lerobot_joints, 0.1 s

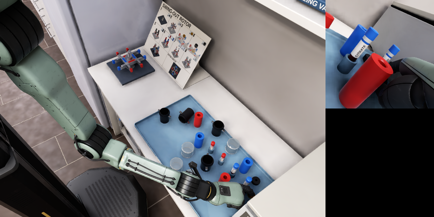R joints 58 10 74 26 -35 -37, 468 -480 0, 20 -22 -95, 77 -57 29, 0, tips 42 93 113, 37 133 144, 7 49 77, -13 45 71. Torso joints 684. Base. Camera 91 -565 949, 36 51 -79, 81 -59 -2
{"j1.pos": 57.8, "j2.pos": 10.0, "j3.pos": 74.5, "j4.pos": 26.3, "j5.pos": -34.6, "j6.pos": -36.9, "grip.pos": 0, "thumb_x.pos": 41.8, "thumb_y.pos": 93.1, "thumb_z.pos": 113.4, "index_x.pos": 37.5, "index_y.pos": 133.5, "index_z.pos": 144.2, "middle_x.pos": 6.7, "middle_y.pos": 48.5, "middle_z.pos": 77.2, "ring_x.pos": -13.1, "ring_y.pos": 45.1, "ring_z.pos": 70.6, "t1.pos": 683.7, "forward.pos": 0.0, "left.pos": 0.0, "turn_left.pos": 0.0}

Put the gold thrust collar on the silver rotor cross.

{"j1.pos": 58.7, "j2.pos": 9.1, "j3.pos": 75.5, "j4.pos": 26.9, "j5.pos": -35.2, "j6.pos": -37.9, "grip.pos": 0, "thumb_x.pos": 42.0, "thumb_y.pos": 93.9, "thumb_z.pos": 113.6, "index_x.pos": 36.9, "index_y.pos": 131.5, "index_z.pos": 144.9, "middle_x.pos": 6.7, "middle_y.pos": 48.5, "middle_z.pos": 77.1, "ring_x.pos": -13.5, "ring_y.pos": 45.1, "ring_z.pos": 71.3, "t1.pos": 683.6, "forward.pos": -0.1, "left.pos": 0.0, "turn_left.pos": 0.0}
